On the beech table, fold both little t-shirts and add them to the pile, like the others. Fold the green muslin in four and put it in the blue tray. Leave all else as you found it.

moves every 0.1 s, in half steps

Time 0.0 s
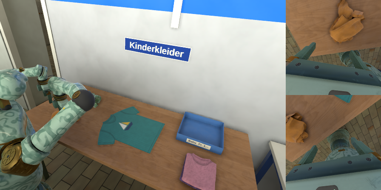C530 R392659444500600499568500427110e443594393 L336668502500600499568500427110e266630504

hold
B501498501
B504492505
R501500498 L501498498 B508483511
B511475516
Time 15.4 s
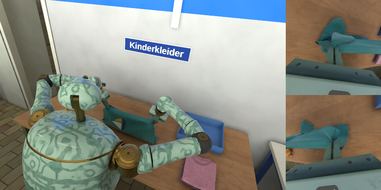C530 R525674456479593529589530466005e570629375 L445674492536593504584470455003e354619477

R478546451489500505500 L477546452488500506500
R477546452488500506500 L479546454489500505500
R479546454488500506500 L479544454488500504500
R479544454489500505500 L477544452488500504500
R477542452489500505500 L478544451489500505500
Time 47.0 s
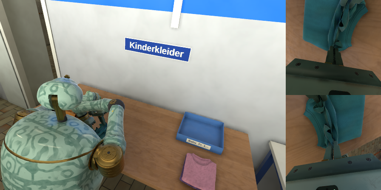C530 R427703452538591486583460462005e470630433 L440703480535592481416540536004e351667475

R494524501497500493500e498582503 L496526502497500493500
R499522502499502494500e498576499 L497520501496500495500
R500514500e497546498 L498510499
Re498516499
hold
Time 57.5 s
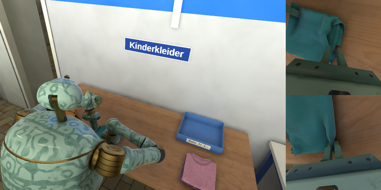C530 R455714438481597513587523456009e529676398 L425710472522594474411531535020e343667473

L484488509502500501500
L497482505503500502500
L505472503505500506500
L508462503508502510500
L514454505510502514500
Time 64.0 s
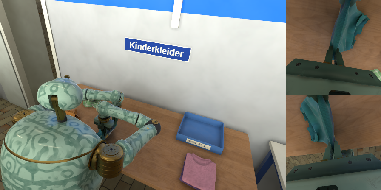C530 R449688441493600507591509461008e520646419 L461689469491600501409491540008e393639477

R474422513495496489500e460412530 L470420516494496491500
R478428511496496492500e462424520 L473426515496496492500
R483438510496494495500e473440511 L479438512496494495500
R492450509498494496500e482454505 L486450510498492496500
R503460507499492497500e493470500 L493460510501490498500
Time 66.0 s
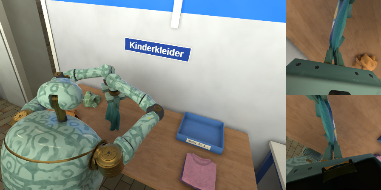C530 R467652463504599516591490541007e522623417 L454653491507599510409511459008e380613477

R527496531505474493500 L503496517503474492500
R529496532505474493500e502508501 L504496519503476492500
R528496534504474491500e503506499 L505496521505476493500
R528496534504476491500e499506502 L505496521505474493500
R527496535505476493500e498506503 L505496518503474492500
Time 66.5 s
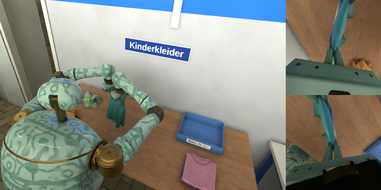C530 R475652472506598520577483561007e523626417 L455652496510598516423518439008e380612477

R525496537505476493500 L506496519503476492500
R525496537504476491500 L508496520503476492500
R526496540504476491500 L508496520503476492500
R526496540504476491497 L507498517503476492500
R525496541504476491500e490512508 L508498520503476492500
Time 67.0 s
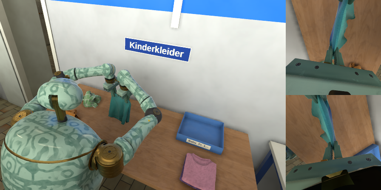C530 R481651482507597524562477575007e520630419 L457651501513597520438524425008e381611476

R523498540503478492500 L510498521503476492500
R525498541504478491500 L511496520504478491500
R524498543504478491500 L512496521504478491500
R522498542504480491500 L511498520503478492500
R513498524503486495500 L506500512502486494500
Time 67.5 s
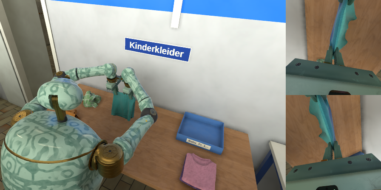C530 R488651494509595528541470586007e515633423 L460651508515595526459530414008e383611476

R504498508
hold
R498498499501500498500
hold
hold
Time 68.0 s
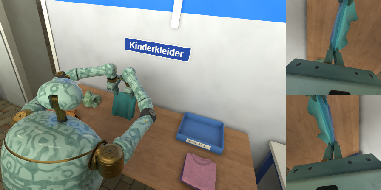C530 R489651496509595530539469587007e514634424 L461651508516595527461531413008e383611476

R498498496 L498498499
hold
hold
L499498497
hold
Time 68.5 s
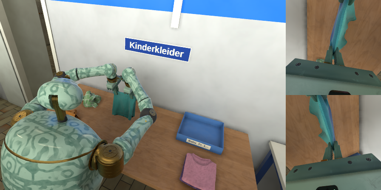C530 R489651495509595530539469587007e514634423 L461651508516595527461531413008e383611476

hold
L498498499
hold
hold
hold
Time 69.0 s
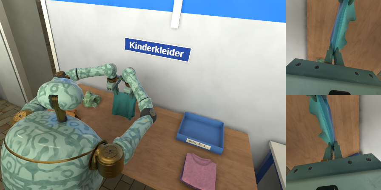C530 R489651495509595530539469587007e514634423 L461651508516595527461531413008e383611476

hold
hold
hold
hold
hold
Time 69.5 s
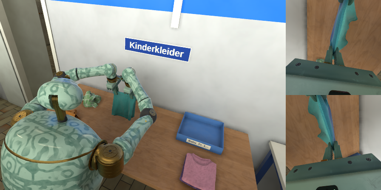C530 R488651495509595530539469587007e514634423 L461651508516595527461531413008e383611476

hold
hold
hold
hold
hold
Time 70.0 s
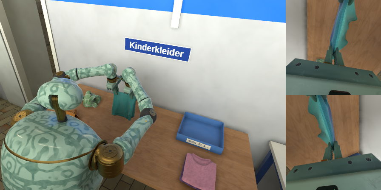C530 R488651495509595530539469587007e514634423 L461651508516595527461531413008e383611476

hold
hold
hold
hold
hold
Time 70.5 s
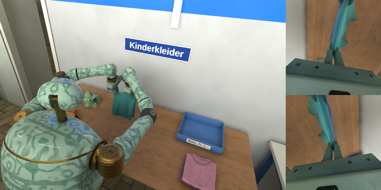C530 R488651495509595530539469587007e514634423 L461651508516595527461531413008e383611476

B500498500
B499494500
B498488500
B497482500
B496476500
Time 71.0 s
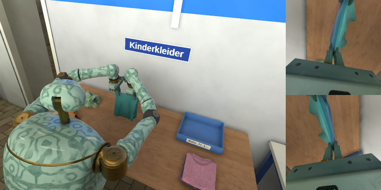C530 R494651492509595530539469587007e519634421 L466651505516595527461531413008e387611473

B495471500
B494466500
B493461500
B492456500
B492452500
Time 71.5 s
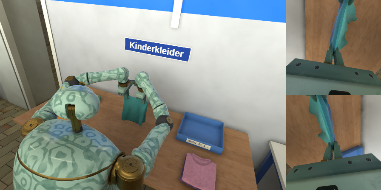C530 R511651480509595530539469587007e535634410 L483651493516595527461531413008e403611462

B491449500
R501500498 B491446500
B490443500
B490440500
B490439500
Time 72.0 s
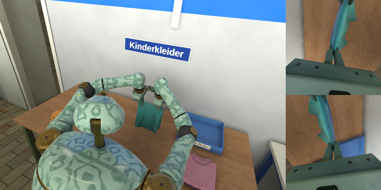C530 R537651463509595530539469587007e560634393 L509651476516595527461531413008e429611445

B489438500
R498498499 B489437500
B489438500
B489438500
B490439500
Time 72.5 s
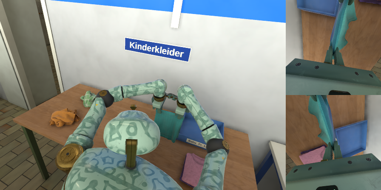C530 R566651444509595530539469587007e589634374 L538651457516595527461531413008e457611426

B490440501
B490442500
B491444500
B491448500
B491451500
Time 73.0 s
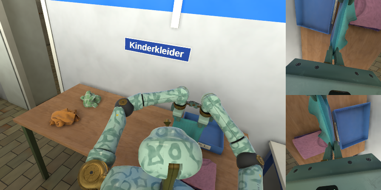C530 R591651427509595530539469587007e615634357 L563651440516595527461531413008e483611409

B492455500
B493459500
B494464500
B495469500
B496474500
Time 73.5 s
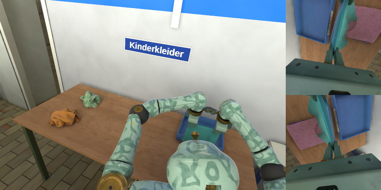C530 R607651417509595530539469587007e633634345 L579651429516595527461531413008e501611397

B497480500
B497486500
B498491500
hold
hold
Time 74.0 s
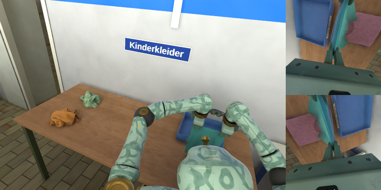C530 R613651413509595530539469587007e639634341 L585651425516595527461531413008e507611393

hold
hold
hold
hold
hold
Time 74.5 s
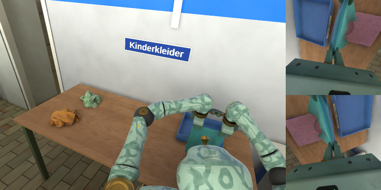C530 R613651413509595530539469587007e639634341 L585651426516595527461531413008e507611393

hold
hold
hold
hold
hold
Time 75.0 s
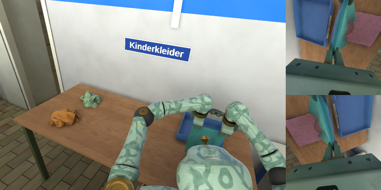C530 R613651413509595530539469587007e639634341 L585651426516595527461531413008e507611393

hold
hold
hold
hold
R516504519507502497500 L516504519507502497500
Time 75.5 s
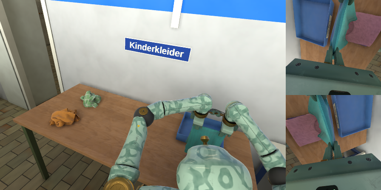C530 R613651413509595530539469587007e639634341 L585651426516595527461531413008e507611393

R533508537511504495500 L533508540511502495500
R535514541513504495500 L537514545512502496500
R530514533513502495500 L531514536512502496500
R521514522512502494500 L522512525512502494500
R515516513511502495500 L517514514512502494500
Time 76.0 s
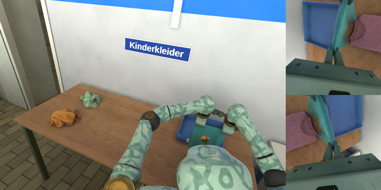C530 R620655422514591539540459582007e637640342 L593655435520591536460541418008e514617393

R509520504509502497500 L510520507511502495500
R504524498509500497500 L507524500509502497500
R502524494509500497500 L502524497507500497500
R500522493507500497500 L499522494507500497500
R495516489505500496500 L495516489507500497500
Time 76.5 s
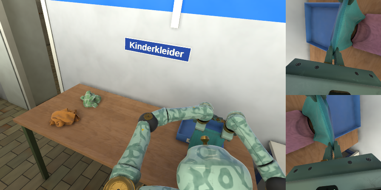C530 R622662422517587546539451578007e641647339 L594662435523587543460549422008e512620395

R493510483507500497500 L493510483507500497500
R488508472507500497500 L488506472506500495500
R485506463507500497500 L483504464505500496500
R478504458505500496500 L478504458507500497500
R479504454505500496500 L477504455507500497500
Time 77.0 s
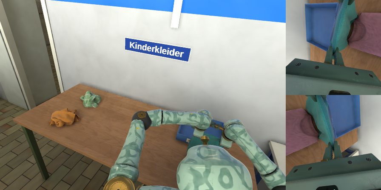C530 R618664413520584551538445575007e646652335 L590664427526584548462555425008e505620396

R479504454507500497500 L479504454507500497500
R479506454506500499500e516512484 L479506454506500499500e478484500
R479510456504500498500 L479510456506500499500e481486499
R480512459505500496500 L481510457505500496500e486492500
R480514459507500497500 L480514459505500496500e486492500
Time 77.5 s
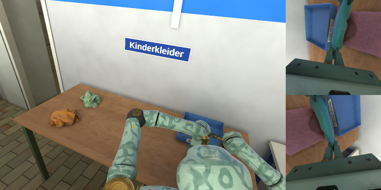C530 R612666401522580556536440571007e651655330 L585666415528580553464560429008e499617397

R481516457507500497500 L480516459507500497500e488492499
R481518457505500496500 L481516457507500497497e493498500
R480516459505500496500 L482516459507500497500e496496499
R487510474 L487512474e501496498
hold
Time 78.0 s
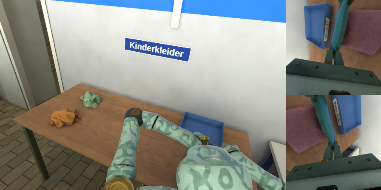C530 R608670392523577560535436568007e654657327 L581670406530577557465564432008e497615396

R500500500500500500500
hold
hold
hold
hold
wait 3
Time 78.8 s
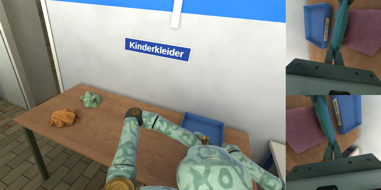C530 R608670392523577560535436568007e654657327 L581670406530577557465564432008e497615396

R493512483504500498500 L493512483504498498500
R486524468507500497500 L486524468507498497500
R483530464507500497500 L483530464507500497500
R485532465505500496500 L485532465505500496500
R487532469505500496500 L486532468505500496500
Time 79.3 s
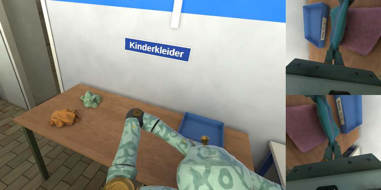C530 R605677385525573563533432565007e655660324 L578677399531574560467568434008e498617397

R486532471507500497500 L487532469507500497500
R488530472507500497500 L488532472507500497500
R491532474505500496500 L488532475507498497500
R490534476505500496500 L488534475507498497500
R489536478505500496500e494540484 L490534476507500497500
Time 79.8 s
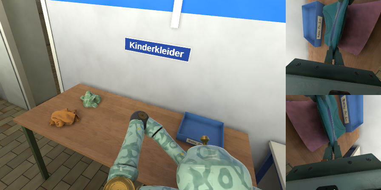C530 R602686378527569567531428562007e655667321 L575686392533569565469572438007e503620397

R490536479508500496500e494540481 L490536476506500495500
R490538479508498496500 L490538479506500495500
R493538483505498496500 L492538480507500497500
R494534484505500496500 L493536483507498497500
R493530485507500497500 L493530485507498497500
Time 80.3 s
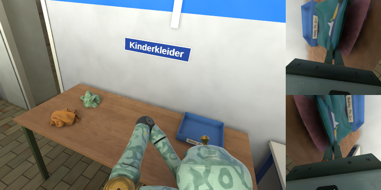C530 R600696373529564571528423557007e653675316 L573696387535564569472577443007e510628397

R494524488507500497500 L494524488507500497500
R496518492505500496500 L496518492
R497512493504500498500 L496512495504500498500
L498506496
L499502497
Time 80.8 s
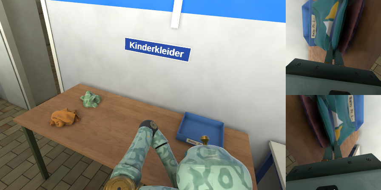C530 R599701371530560574527420554007e653678314 L572700385536560571473580446007e514632396

hold
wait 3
R500500500
R502500501
R501500498501500498500
hold
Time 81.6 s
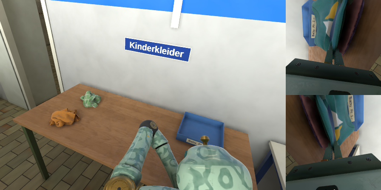C530 R600701372530560574527420554007e653678314 L572700385536560571473580446007e514632396

hold
R500498500
hold
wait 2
R498500499500500500519 L500498500500500500519
L498498499
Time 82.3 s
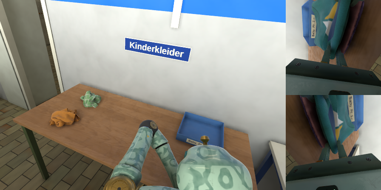C530 R599701372530560574527420554024e653678314 L572700385536560571473580446018e514632396

R499498497
hold
hold
R498498499 L499500497
R498498496 L497498493
R495496489499500502500 L494496488
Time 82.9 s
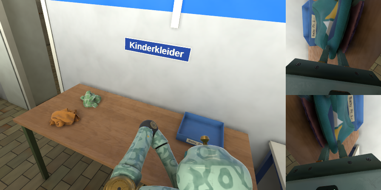C530 R599701371530560574527420554026e653679314 L571700384536560571473580446026e514632396

R493494483 L493494483497500501500
R489492478496500502500 L489494478493500503500
R487492474493500503500e483522496 L488492475492500504500
R488490475491502503500e481526496 L488490475492500504500
R490488479489500505500e483516503 L492486477489500505500
